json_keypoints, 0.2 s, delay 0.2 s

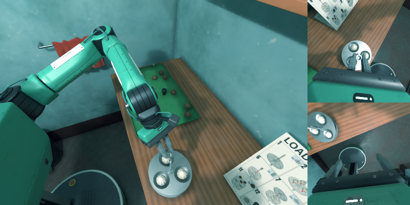R 451 -218 302, 0 0 -100, 0 -100 0, 110. L 577 13 217, 28 -44 -85, -84 -55 0, 16. Base. Camera 517 -195 706, 7 66 -74, 99 -16 -4
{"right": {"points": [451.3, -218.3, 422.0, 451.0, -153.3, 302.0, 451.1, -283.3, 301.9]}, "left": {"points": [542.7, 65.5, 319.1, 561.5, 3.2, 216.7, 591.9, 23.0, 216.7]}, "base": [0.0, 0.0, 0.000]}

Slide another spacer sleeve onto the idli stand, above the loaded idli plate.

{"right": {"points": [451.3, -218.4, 421.9, 451.2, -153.4, 301.9, 451.2, -283.4, 301.9]}, "left": {"points": [548.1, 57.7, 317.0, 569.5, -3.0, 214.5, 594.9, 13.7, 214.5]}, "base": [0.0, -0.1, 0.000]}
